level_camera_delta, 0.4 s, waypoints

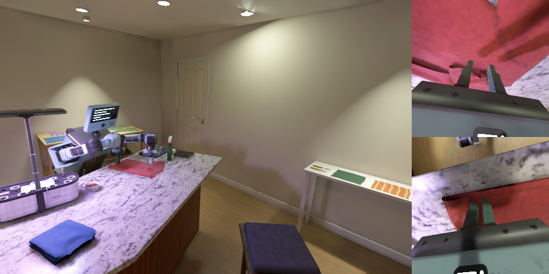R -730 699 1697, -6 99 -16, 34 17 93, 11. L -448 695 1671, 2 94 -35, 100 0 7, 31. Base. Camera 727, 1 25 97, 100 -5 0

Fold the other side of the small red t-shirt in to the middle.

R505490520503499499506 L506486522500473500500 B500500500
